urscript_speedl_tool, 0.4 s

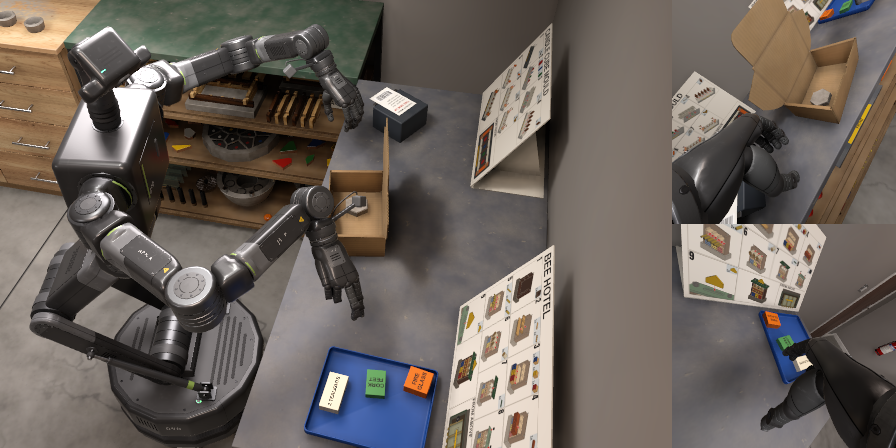R -2 1147 810, 1 100 -6, 47 -6 -88, 96, tips 15 -9 124, 24 103 125, 6 103 125, -10 40 66, -21 39 59. L -11 1115 1351, 0 100 0, -75 0 67, 44, tips 15 -17 124, 21 -76 126, 4 -77 125, -12 -77 122, -28 -79 109. Base. Camera 1250, -1 75 66, 100 2 0

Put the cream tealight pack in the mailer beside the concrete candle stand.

speedl(in_tool([-0.096, 0.137, 0.036, 0.06, 0.01, 0.70]), a=5) # right
rq_move(0) # right
set_thumb([0.000, 0.000, 0.000]) # right
set_index([0.000, 0.000, 0.000]) # right
set_middle([0.000, 0.000, 0.000]) # right
set_ring([0.000, 0.000, 0.000]) # right
set_little([0.000, 0.000, 0.000]) # right
speedl(in_tool([0.001, 0.000, 0.000, 0.00, 0.00, 0.00]), a=5) # left
rq_move(138) # left
set_thumb([0.000, 0.000, 0.000]) # left
set_index([0.000, 0.000, 0.000]) # left
set_middle([0.000, 0.000, 0.000]) # left
set_ring([0.000, 0.000, 0.000]) # left
set_little([0.000, 0.000, 0.000]) # left
set_base([0.000, 0.000, 0.000])
